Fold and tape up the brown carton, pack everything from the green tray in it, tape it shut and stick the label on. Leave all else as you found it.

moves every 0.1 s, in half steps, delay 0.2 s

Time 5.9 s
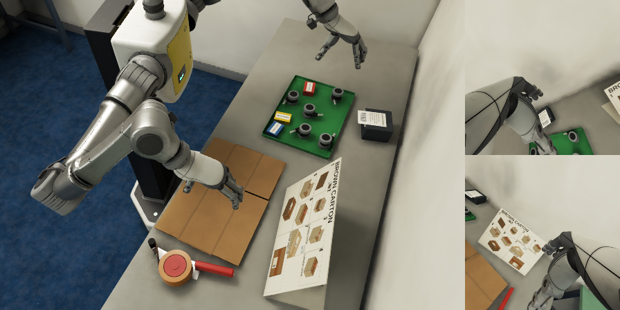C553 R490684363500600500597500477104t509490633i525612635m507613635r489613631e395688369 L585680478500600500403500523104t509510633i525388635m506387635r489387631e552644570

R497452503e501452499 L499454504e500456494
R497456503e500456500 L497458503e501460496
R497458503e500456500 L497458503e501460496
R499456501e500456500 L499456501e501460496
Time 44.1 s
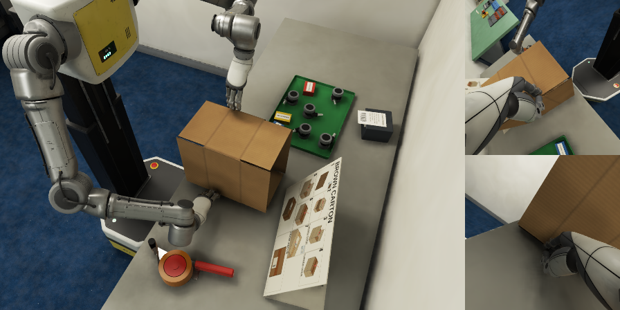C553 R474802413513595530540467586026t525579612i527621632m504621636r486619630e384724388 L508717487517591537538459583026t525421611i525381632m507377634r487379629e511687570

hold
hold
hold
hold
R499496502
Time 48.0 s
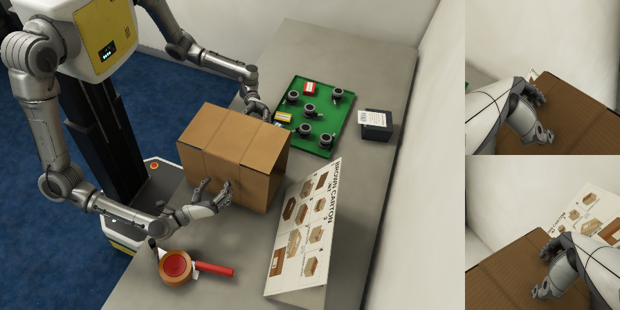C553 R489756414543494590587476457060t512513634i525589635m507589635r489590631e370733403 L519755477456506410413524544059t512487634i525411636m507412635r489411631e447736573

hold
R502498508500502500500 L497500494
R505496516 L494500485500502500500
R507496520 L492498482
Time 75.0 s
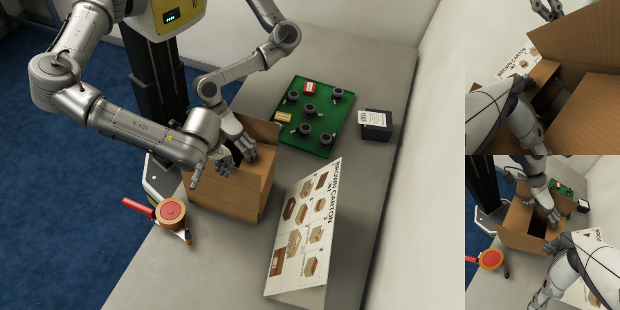C553 R483712392471590468560544567104t509490633i525613635m506613635r489614631e405633403 L500748444500600500426500567104t506539614i525358612m506357612r488357608e547691520

R512506533
R510508532504500499500
R508514532507504495500m501504499
R504520531510506490500m501505499
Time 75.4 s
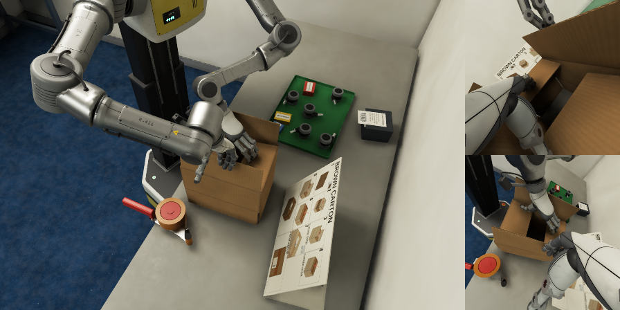C553 R486713398473591468560542568104t509490633i525613635m506610636r489614631e407633403 L500748444500600500426500567104t506539614i525358612m506357612r488357608e547691520

R501526529515510486500m501507499e480520500
R497530526517512483500 L498506502
R496534524518514481500i501504499m500506499
R494534521518514481500i502506498m500503500 Lm502502502
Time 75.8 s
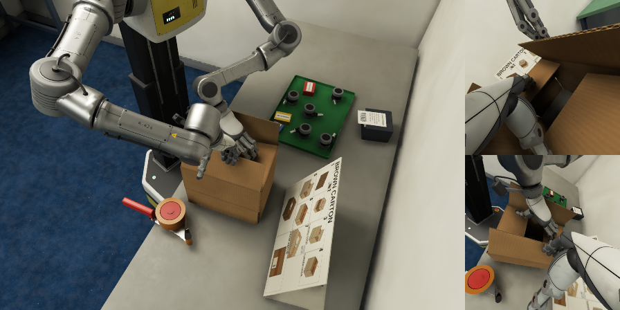C553 R487717404478595477566532568104t509490633i524609636m507611636r489614631e404636403 L500748444500600500426500567104t506540614i525358612m506358612r488357608e547691520

R494536519518514481500i502507498m500498500
R494538519516514481500i502508497 L500506502
R492536519513520484500i501508497
R490534519511522486500i501508497
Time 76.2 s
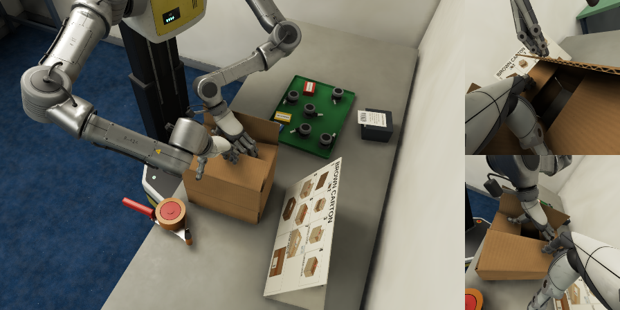C553 R487724409491599492576512563104t509490633i524608636m507616635r489614631e395643404 L500748444500600500426500567104t506540614i525358612m506358613r488357608e547691520

R496520513504514491500 Lm501501501
R499510506500506498500i501507498
L500506502
R501502504
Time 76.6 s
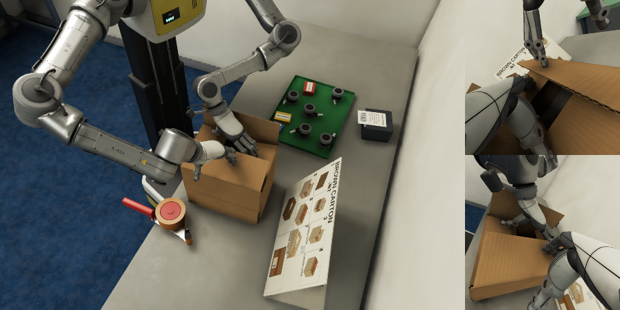C553 R486730413501600501585499553104t509490633i525613634m507614635r489614631e388649406 L500748444500600501426500567104t506540614i525358612m507358613r488357608e547691520

Ri500504498
R499504506498502500500i500503499 Lt500499500i500503502m501503502r500502502
R496514511501512496500 Lt500496503i500506506m500505506r500505505
R493524517503522492500i500502499 L498498502t501492505i500509508m500509508r500508508
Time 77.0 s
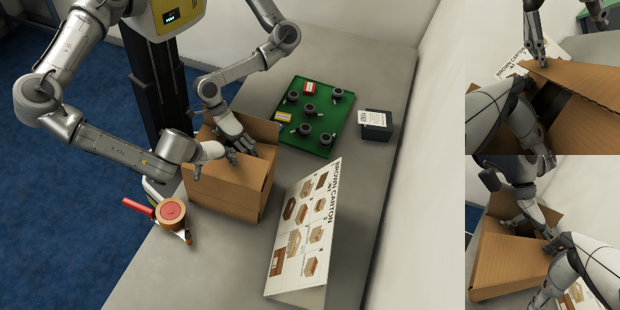C553 R486731413501600501585499553104t509490633i525614634m507614635r489614631e388649406 L500748444500600501426500567104t506540614i525358612m507358613r488357608e547691520

R491528519506526489500 L498462502t501491509i500510509m500512510r500510509e506482491
R491530519504526489500i500500499 L500422502t501488510i500511509m500514510r500511509e513466486
R493534515502524490500i500499500 L502402502t501488508i500511509m500512510r500511508e519440475
R496536513501520494500i499495502 L501398504500500500500t501489505i500511508m500511508r500511508e527404464
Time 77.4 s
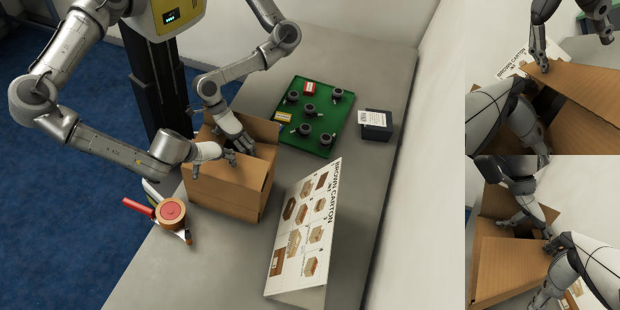C553 R485734415507600504591492541104t509490633i525616633m507613635r489614631e382652408 L499745444500600500426500567104t506535619i525367621m506365620r489365617e548690520

R494540509501516496500i499492503m499499501 L498404510500508500500t501491503i500511507m500511507r500510507e528396469
R495540505500512498500i499492503 L491416515500516500500i500511506m500511506r500511507e523422484
R497528504i499492502m498497501 L482442523500524500500t500497500i500511504m500511504r500511504e519454497
Ri499493502m498497502 L476468530502532500500t500496502i500511502m500511502r500511502
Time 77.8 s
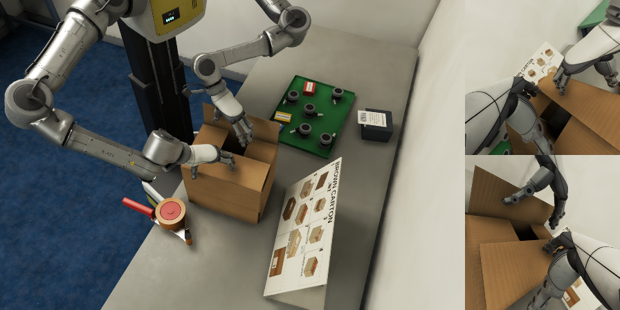C553 R484740418515599504595485528104t509490633i525614634m508615634r489614631e378657410 L499726445500600499426500568104t507522627i524379630m506378630r489378626e553673514

Ri500493502m498496502 L476484532502536500500t501493504i500510500m500511500r500510500
Ri500492502m498496502 L476488532500536500500t501491504i500509500m500510500r500510500
Rm498496502 L476488532500534500500t501490503i500509500m500510500r500510500
L474488532502534500500t501490501m500505500r500506500
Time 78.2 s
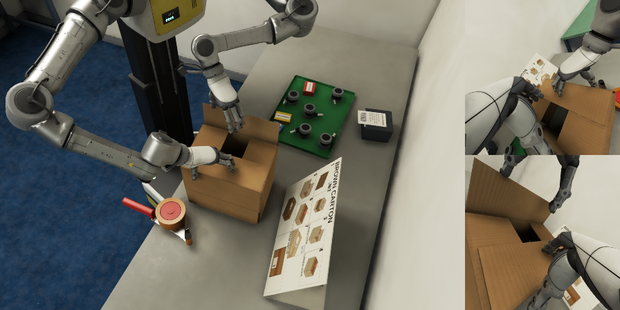C553 R484743418518598504595482524104t509490633i524609636m507615634r489614631e377659411 L494716450500600500442500581104t508515630i524394636m506393635r489392631e558666515

Ri500493501 L474490532502536500500t501491501i500505500m500505500r500505500
L474496532500534500500t501492500r500503500e518488513
Rm498496502 L478524522500528502500e510504512
Ri500493502 L482548509502520502500t501496500
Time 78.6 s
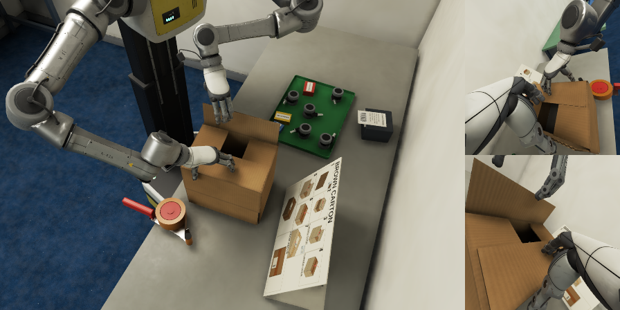C553 R485743418518598504595481524104t509490633i524608636m507613635r489614631e376660411 L489713457500600500466500594083t510502634i524404635m506403635r489403631e562663518

Ri500492502 L484540487502510500500t501496500
L482518464t500493500i500504500m500502500
Ri500492502m498497502 L482512454t501477499i500513499m500507499r500505500
L484516456498500502500t502466496i499519498m500510498r500507500
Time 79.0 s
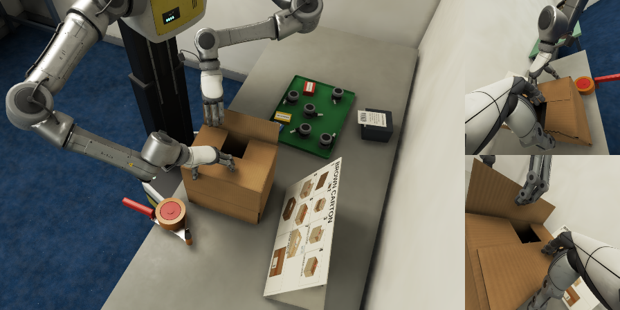C553 R485743418518598504595481524103t509490633i524606636m507613635r489614631e376660411 L483720459500600500484500599073t511495634i524406635m506406635r489405631e561666519

Ri501493501 L485522459t500499500i500494500m500498500r500499500
Ri502495501m500499501 L489528459t499508500i501487501e475512483
Ri503497501m501500501 L490534464t498512500m500493501e476514485
Ri503497500 L489544472t499505500e476524489
